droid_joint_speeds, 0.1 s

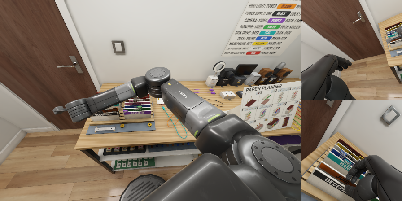R joints 89 5 -99 89 -138 98 -70, 529 16 127, 17 -8 -98, 89 -42 19, 9, tips 15 35 125, 24 59 125, 6 59 125, -10 40 66, -21 39 59. L joints 32 120 20 117 121 -86 33, 272 342 476, 0 0 -100, -100 0 0, 96, tips 15 12 123, 21 -106 124, 4 -106 125, -13 -107 122, -28 -104 102. Torso joints 308. Base. Head -30 44. Camera 77 -38 581, 60 -36 -71, -50 -87 2

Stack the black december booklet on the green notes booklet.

[-0.05, -0.02, -0.04, -0.04, -0.04, -0.03, 0.02, 0.90, 0.000, 0.000, 0.000, 0.000, 0.000, 0.000, 0.000, 0.000, 0.000, 0.000, 0.000, 0.000, 0.000, 0.000, 0.000, 0.00, 0.00, 0.00, 0.00, 0.00, 0.00, 0.00, 0.00, 0.000, 0.000, 0.000, 0.000, 0.000, 0.000, 0.000, 0.000, 0.000, 0.000, 0.000, 0.000, 0.000, 0.000, 0.000, 0.000, 0.000, 0.000, 0.00, 0.00, 0.00]
